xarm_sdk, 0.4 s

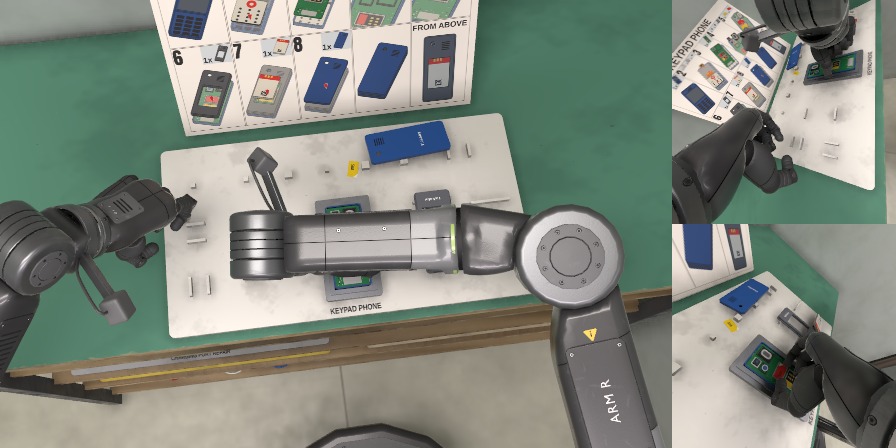R 488 1 21, 7 2 -100, 11 -99 -1, 10, tips 18 29 107, 18 64 108, 6 44 68, -10 41 61, -21 40 55. L 512 231 85, -1 0 -100, -64 76 1, 13, tips 18 -27 107, 17 -67 108, 7 -43 74, -10 -40 66, -21 -39 59. Base. Camera 250 44 892, 30 -3 -95, -13 -99 -1
right.set_servo_cartesian([487.8, 0.8, 21.2, -179.5, -4.2, 6.1])
right.set_gripper_position(92)
right.move_thumb(17.8, 28.5, 106.5)
right.move_index(17.9, 63.8, 108.1)
right.move_middle(6.2, 44.0, 68.1)
right.move_ring(-9.9, 41.2, 60.9)
right.move_little(-21.4, 40.1, 55.4)
left.set_servo_cartesian([512.0, 231.2, 85.0, 179.7, -0.2, -139.8])
left.set_gripper_position(116)
left.move_thumb(17.8, -27.0, 106.6)
left.move_index(17.2, -66.8, 107.7)
left.move_middle(6.6, -43.3, 73.8)
left.move_ring(-10.1, -40.2, 65.5)
left.move_little(-21.3, -38.9, 59.2)
base.move(0.0, 0.0, 0.0)

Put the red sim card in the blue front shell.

right.set_servo_cartesian([487.8, 0.7, 21.1, -179.4, -4.2, 6.1])
right.set_gripper_position(97)
right.move_thumb(17.8, 27.5, 106.5)
right.move_index(17.7, 64.8, 108.1)
right.move_middle(6.2, 44.1, 68.0)
right.move_ring(-10.0, 40.9, 61.5)
right.move_little(-20.7, 39.3, 56.1)
left.set_servo_cartesian([511.9, 231.2, 85.1, 179.7, -0.2, -139.8])
left.set_gripper_position(118)
left.move_thumb(17.8, -26.9, 106.7)
left.move_index(17.1, -66.7, 107.6)
left.move_middle(6.6, -43.4, 73.9)
left.move_ring(-10.2, -40.2, 65.2)
left.move_little(-20.9, -39.4, 58.8)
base.move(0.0, -0.2, 0.0)
